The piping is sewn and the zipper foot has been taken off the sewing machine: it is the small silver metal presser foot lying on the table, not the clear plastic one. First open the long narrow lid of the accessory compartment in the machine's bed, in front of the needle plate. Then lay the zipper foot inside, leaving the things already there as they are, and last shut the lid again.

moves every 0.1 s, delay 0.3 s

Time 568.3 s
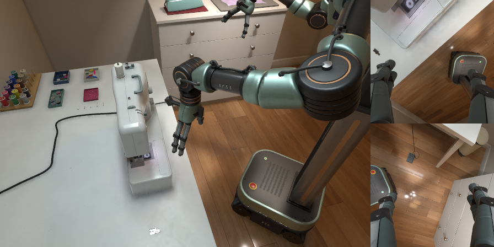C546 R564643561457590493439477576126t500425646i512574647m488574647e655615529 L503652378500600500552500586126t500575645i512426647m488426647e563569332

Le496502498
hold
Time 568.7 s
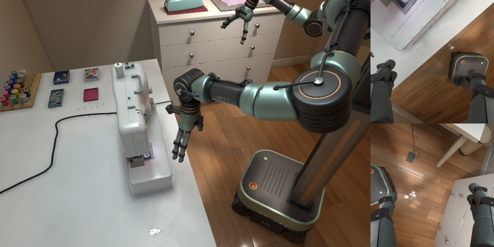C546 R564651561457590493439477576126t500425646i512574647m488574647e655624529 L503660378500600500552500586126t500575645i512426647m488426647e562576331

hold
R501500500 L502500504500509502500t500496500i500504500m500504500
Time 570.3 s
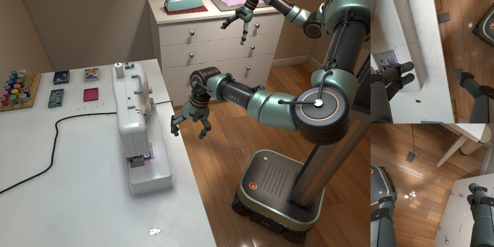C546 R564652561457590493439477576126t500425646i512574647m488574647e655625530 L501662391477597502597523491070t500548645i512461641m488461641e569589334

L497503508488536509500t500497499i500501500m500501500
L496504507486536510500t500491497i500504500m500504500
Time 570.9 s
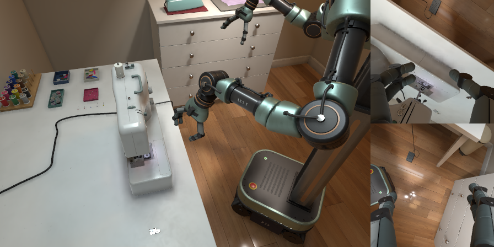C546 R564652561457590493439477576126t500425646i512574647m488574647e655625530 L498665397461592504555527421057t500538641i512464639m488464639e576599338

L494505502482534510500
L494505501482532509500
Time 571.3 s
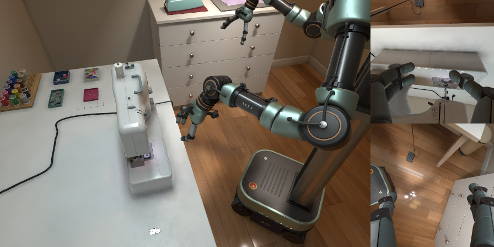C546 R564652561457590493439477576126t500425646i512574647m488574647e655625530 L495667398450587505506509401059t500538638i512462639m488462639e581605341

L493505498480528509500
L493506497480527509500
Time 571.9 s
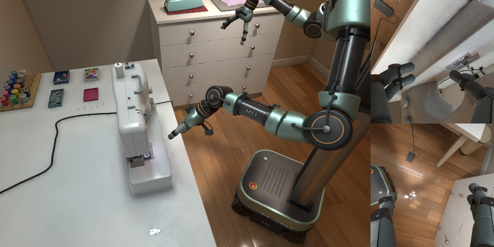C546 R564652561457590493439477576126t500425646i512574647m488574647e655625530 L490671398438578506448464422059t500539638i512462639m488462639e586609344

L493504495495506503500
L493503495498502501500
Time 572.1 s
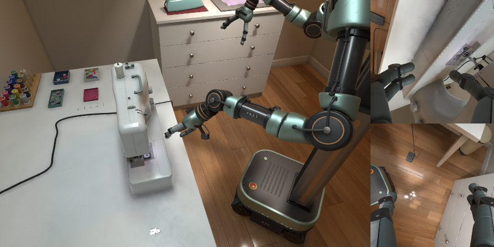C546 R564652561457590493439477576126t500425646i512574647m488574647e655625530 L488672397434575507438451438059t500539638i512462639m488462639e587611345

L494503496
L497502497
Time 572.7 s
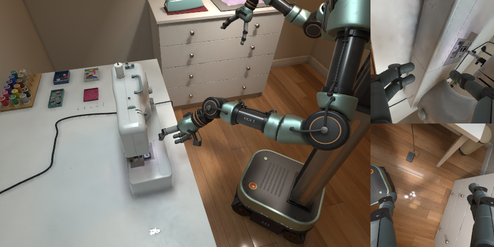C546 R564652561457590493439477576126t500425646i512574647m488574647e655625530 L483675395431572507434441454059t500539638i512462639m488462639e587612346

L491509505
L484519510
L484521508
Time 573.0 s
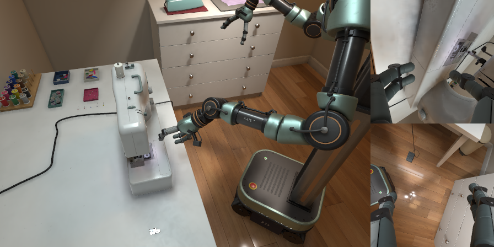C546 R564652561457590493439477576126t500425646i512574647m488574647e655625530 L483675395431572507434441454059t500539638i512462639m488462639e587612346

L489517503
L495511498
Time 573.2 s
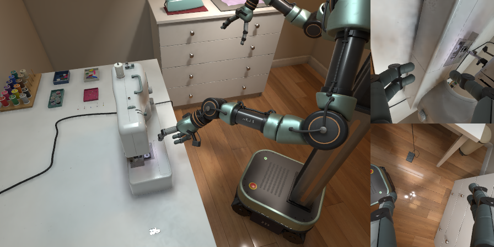C546 R564652561457590493439477576126t500425646i512574647m488574647e655625530 L482677395431572507434441454059t500539638i512462639m488462639e586614349

L499507498
L502505499
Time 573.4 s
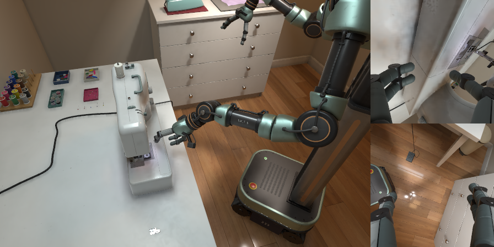C546 R564652561457590493439477576126t500425646i512574647m488574647e655625530 L478682398431572507434441453059t500539638i512462639m488462639e585618355

L502506500
L503505500
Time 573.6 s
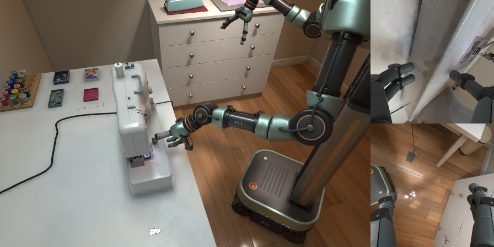C546 R564652561457590493439477576126t500425646i512574647m488574647e655625530 L476685397431572507434441454059t500539638i512462639m488462639e584619357

L505504500
L506503500t500496500
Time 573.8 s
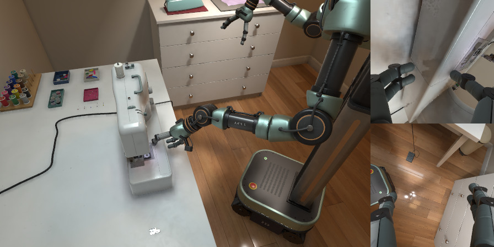C546 R564652561457590493439477576126t500425646i512574647m488574647e655625530 L476685397431572507434441454061t500540638i512462639m488462639e584619358

L507503500t500494499
L508502500t500492499
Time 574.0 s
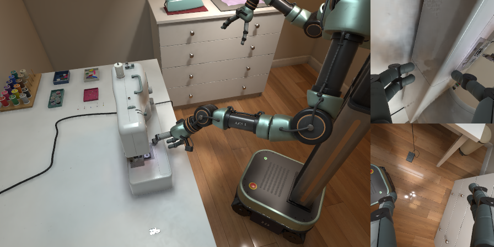C546 R564652561457590493439477576126t500425646i512574647m488574647e655625530 L477686398430571507434440454063t500542638i512462639m488462639e585620359

L508502500
Lt500491499
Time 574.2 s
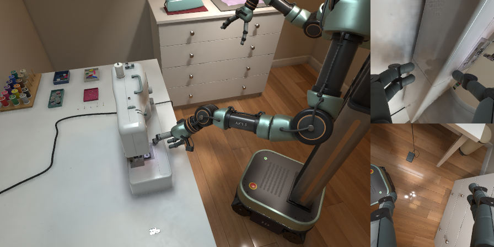C546 R564652561457590493439477576126t500425646i512574647m488574647e655625530 L477686398430571507434440454065t500544638i512462639m488462639e585620359

Lt500490498
Lt500489498
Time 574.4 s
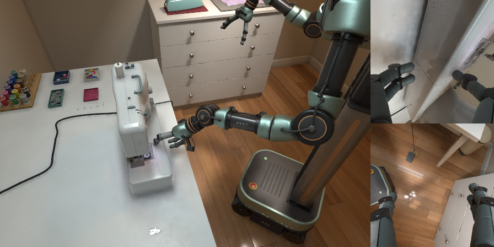C546 R564652561457590493439477576126t500425646i512574647m488574647e655625530 L478686398430571507434440454064t500543638i512462639m488462639e586620358

hold
L504502499t500488497
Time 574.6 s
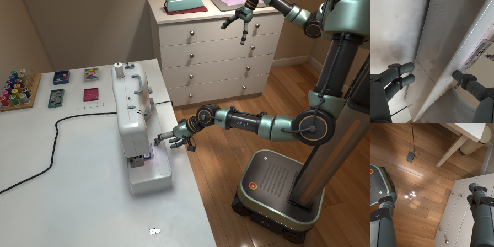C546 R564652561457590493439477576126t500425646i512574647m488574647e655625530 L479686398430572507434440454064t500544638i512462639m488462639e586620358

L505505499t500487497
L505508499t500487497
L505510499t500486497
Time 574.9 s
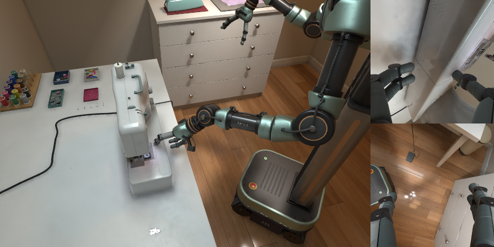C546 R564652561457590493439477576126t500425646i512574647m488574647e655625530 L479686398430572507434440454064t500543638i512462639m488462639e586620358

L505511499501498498500t500490499
L503510500499494497500t500490500i500503500m500503500
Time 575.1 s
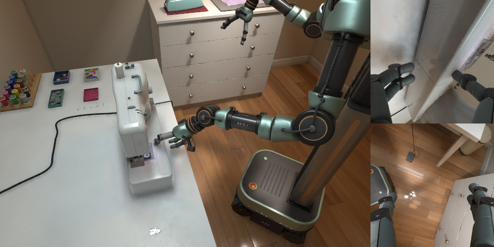C546 R564652561457590493439477576126t500425646i512574647m488574647e655625530 L479686398430571507434440454064t500543638i512462639m488462639e586620358

L500509500498489495500t500486499i500506499m500506499
L499508499497488494500t500479497i500511498m500511498
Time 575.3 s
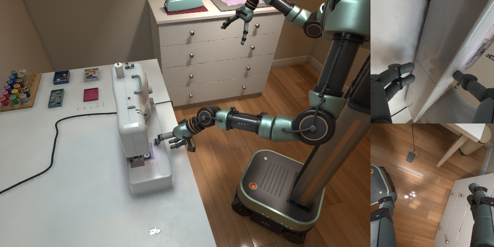C546 R564652561457590493439477576126t500425646i512574647m488574647e655625530 L479687398430571507435439455065t500544638i512462639m488462639e587620359

L498509498497489494500t500477496i500511498m500511498
L499510498497491494500t500474494i500511497m500511497
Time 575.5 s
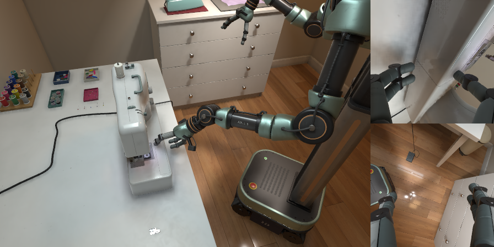C546 R564652561457590493439477576126t500425646i512574647m488574647e655625530 L479687399430571503437439453065t500545638i512463639m488463639e587621361

L499511498498492493500t500477494i500506498m500506498
L500512498499495494500t500477494
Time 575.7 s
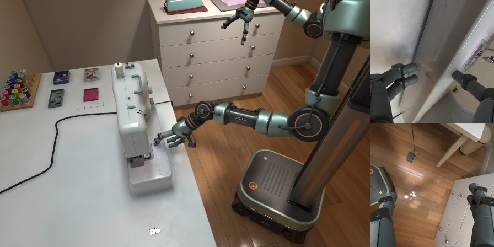C546 R564652561457590493439477576126t500425646i512574647m488574647e655625530 L478686399431572496439439450056t500542638i512470637m488470637e586623364

L501512497500497495500t500475493i500503499m500505499
L501512497t500475494
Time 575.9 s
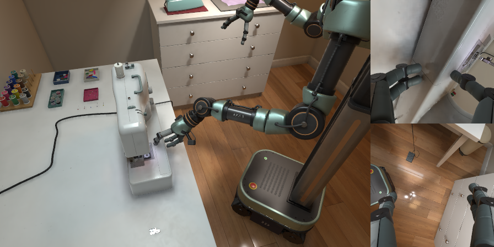C546 R564652561457590493439477576126t500425646i512574647m488574647e655625530 L477686398432573490441438449047t500540637i512476636m488475636e585624368

Li500502500
hold
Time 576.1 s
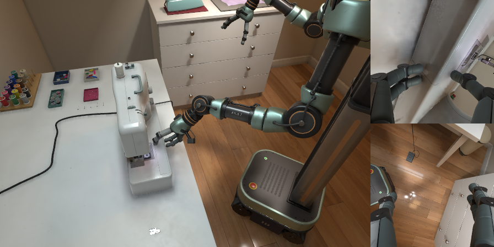C546 R565652561457590493439477576126t500425646i512574647m488574647e655625530 L477686398433573487441437449048t500540637i512477635m488474635e584625370

hold
hold
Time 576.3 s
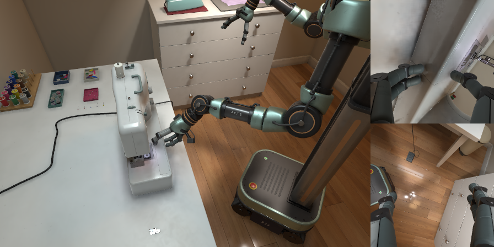C546 R565652561457590493439477576126t500425646i512574647m488574647e655625530 L476686398434574487441438449047t500540637i512479635m488473635e583625370

L502513498
L503511499
L504509499
L505507499
L506506499
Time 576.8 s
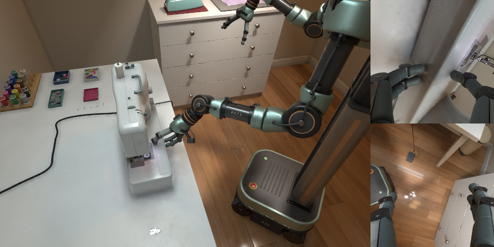C546 R565652561457590493439477576126t500425646i512574647m488574647e655625530 L476685398434574487441438449047t500540637i512479635m488473636e583625370

L506504500
L507503500
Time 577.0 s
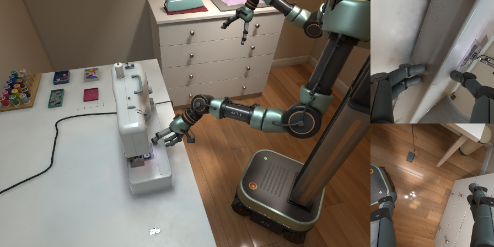C546 R564652561457590493439477576126t500425646i512574647m488574647e655625530 L476685398434574487441438449047t500540638i512479635m488472636e583625369

L507501500
L507500500
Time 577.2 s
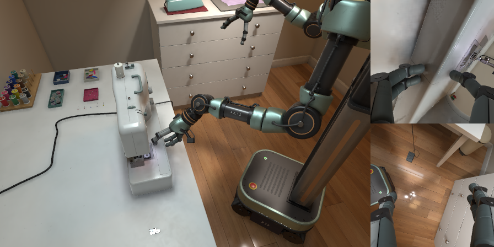C546 R564652561457590493439477576126t500425646i512574647m488574647e655625530 L476685398434574487440438449046t500539638i512479635m488472636e583625369

L507499501
L507498501m500508498
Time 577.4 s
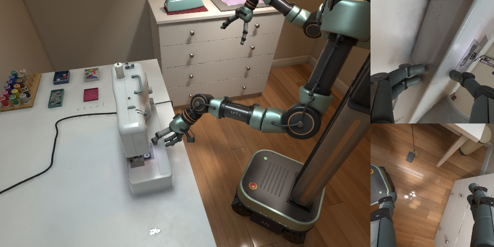C546 R564652561457590493439477576126t500425646i512574647m488574647e655625530 L476685398435575487440439448045t500538639i512479635m488472636e583624369

L507497501
L507496501
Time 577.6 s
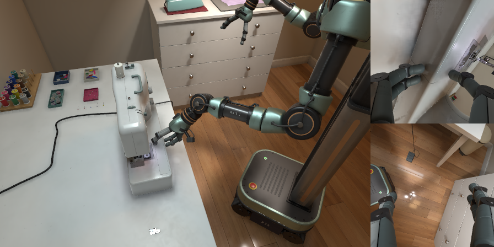C546 R564652561457590493439477576126t500425646i512574647m488574647e655625530 L476684398435575488439440448044t500537639i512479635m488472636e583624368

L507495501m500509498
L508494502
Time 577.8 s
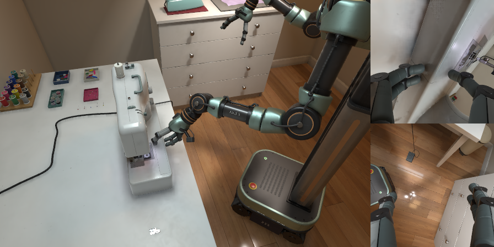C546 R563652561457590493439477576126t500425646i512574647m488574647e655625530 L476684398436576488439440448044t500536640i512479635m488472636e583624368

L508493502
L509494502t500485494m500507498
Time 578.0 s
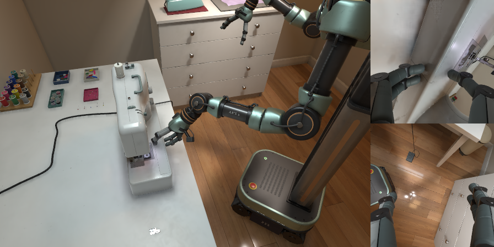C546 R563652561457590493439477576126t500425646i512574647m488574647e655625530 L476684398436576488439441448043t500536640i512479635m488472636e583624367

L509497503t500495499m500501500
L509498503t500501501i500499500m500497502
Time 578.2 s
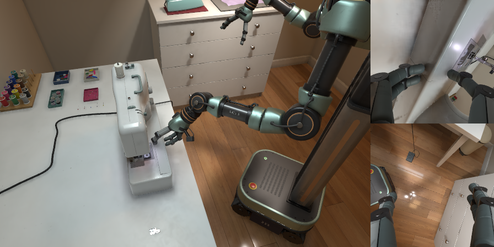C546 R563652561457590493439477576126t500425646i512574647m488574647e655625530 L476683398436576488439441448043t500535640i512479635m488472636e583623367

L511497503
L512495503m500499498
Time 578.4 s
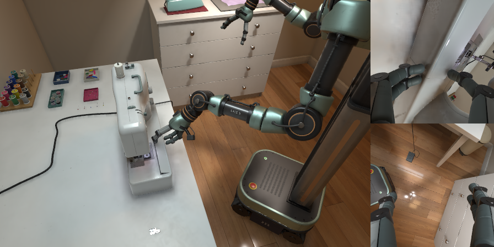C546 R564652561457590493439477576126t500425646i512574647m488574647e655625530 L477681398436576488439440448041t500536640i512479635m488475636e583623366

L513496502i500499500m500502494
L514498502m500504493
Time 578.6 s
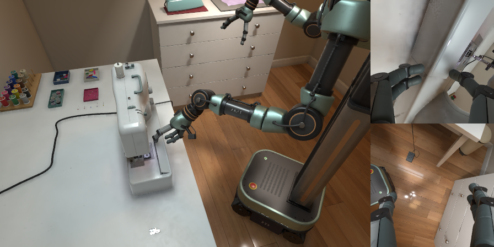C546 R564652561457590493439477576126t500425646i512574647m488574647e655625530 L478681399436576488439440447046t500540641i512479635m488473637e584623367

L515500502t500493499
L515502501t500491499
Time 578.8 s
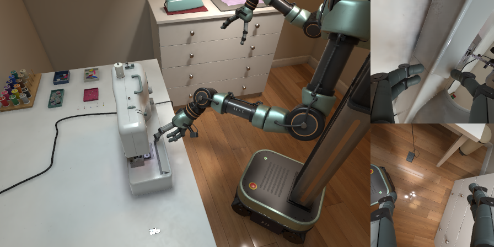C546 R564652561457590493439477576126t500425646i512574647m488574647e655625530 L480680400436576487440440447049t500542642i512479635m488473636e585624366

L515505501t500489499m500500499
L515508501t500487499
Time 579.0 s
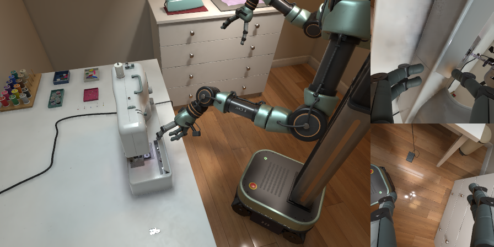C546 R564652561457590493439477576126t500425646i512574647m488574647e655625530 L482679400435575487440440448050t500544642i512478635m488476631e586624366

L513510500t500484499
L511511499t500482498
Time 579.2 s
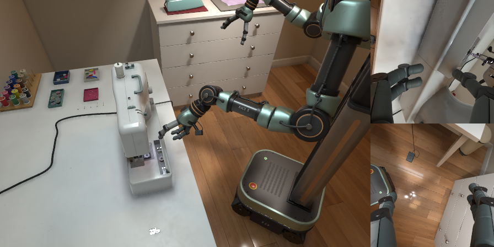C546 R564652561457590493439477576126t500425646i512574647m488574647e655625530 L484678401435575487440439448051t500545642i512478635m488476630e588624366

L509508499t500481498
L506504499t500481497
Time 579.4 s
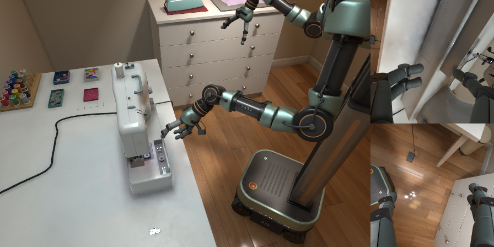C546 R564652561457590493439477576126t500425646i512574647m488574647e655625530 L487678402434574487441438448052t500546642i512478635m488476630e590624366

L501490500t500500504i500489498m500494507
L504480500t500510502i500483503m500492507
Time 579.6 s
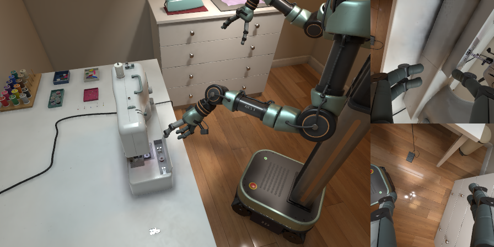C546 R565652561457590493439477576126t500425646i512574647m488574647e655625530 L489678402434574486441438448047t500541641i512478635m488476630e592625366

L505484500t500510498i500484504m500490507
Lt500506495i500491504m500492503
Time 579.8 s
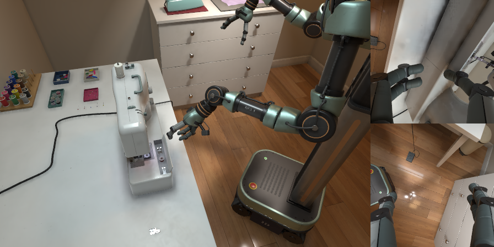C546 R564652561457590493439477576126t500425646i512574647m488574647e655625530 L489679402436576487440440447034t500528640i512478635m488476630e593625366

Li500498502m500494502
Lt500503499m500496501
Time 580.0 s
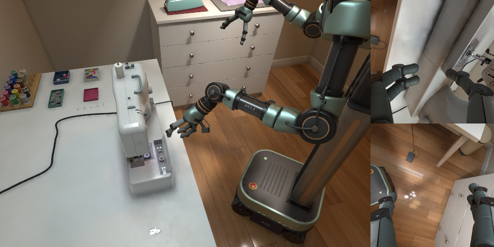C546 R563652561457590493439477576126t500425646i512574647m488574647e655625530 L490675402436576487440440447050t500535643i512467636m488470636e592624364

L500499499501499499500t500497496i500505494m500502494
L500497493503495498500t500494491i500505493m500504493
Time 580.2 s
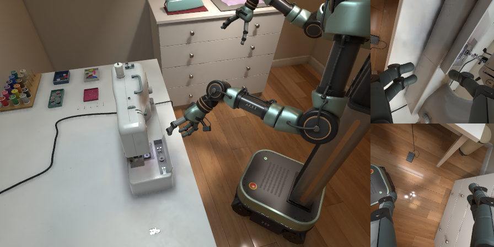C546 R564652561457590493439477576126t500425646i512574647m488574647e655625530 L491675402436576487440440447058t500538639i512461639m488465638e592624363

L500494487505491497500i500505493m500504493
L500494483507489496500t500498495i500504496m500504497
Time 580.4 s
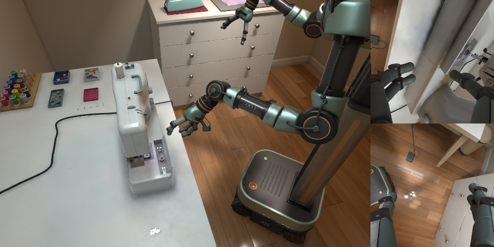C546 R564652561457590493439477576126t500425646i512574647m488574647e655625530 L490675402436576487440441447060t500539639i512462639m488463638e592624363

L499494481508487495500i500504498m500504499
L499494479507486494500t500500499
